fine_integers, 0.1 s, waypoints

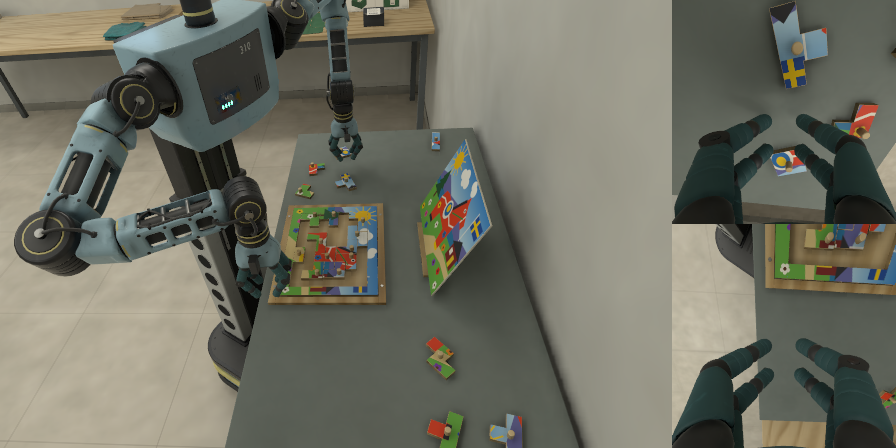R 343 -246 170, 0 0 -100, 83 56 0, 24, tips 18 -20 131, 19 20 131, -19 19 131, -19 -19 131. L 123 383 57, -4 5 -100, -77 -63 0, 24, tips 19 20 131, 19 -20 131, -19 -20 131, -19 20 131. Base. Camera 832 -629 855, -46 59 -67, 83 55 -8
34267,-24579,16967,14795,27668,-23,2370,1833,-2005,13071,1857,1985,13077,-1857,1936,13075,-1857,-1940,13096,12310,38295,5746,-28143,13342,796,2418,1896,1999,13146,1857,-2039,13108,-1857,-1977,13087,-1857,1989,13091,0,0,0

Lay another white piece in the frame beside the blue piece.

34278,-24582,16968,14791,27662,-28,2398,1832,-1999,13070,1857,1976,13072,-1857,1890,13004,-1857,-1976,13106,6054,46201,4978,-23451,20884,-13,2499,1894,1993,13149,1857,-2091,13106,-1857,-1848,13061,-1857,1858,13065,18,11,-9
